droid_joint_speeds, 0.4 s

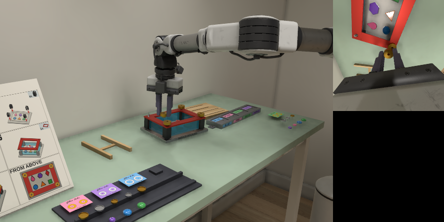R joints -67 96 103 84 82 78 -127, 763 256 103, 0 0 -100, -93 -36 0, 24. Torso joints 685. Base. Camera -21 1127 499, 63 -71 -32, -74 -67 3

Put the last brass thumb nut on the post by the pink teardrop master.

[0.65, -0.08, 0.02, -0.89, -0.09, 0.10, -0.54, 0.85, 0.000, 0.000, 0.000, 0.000]
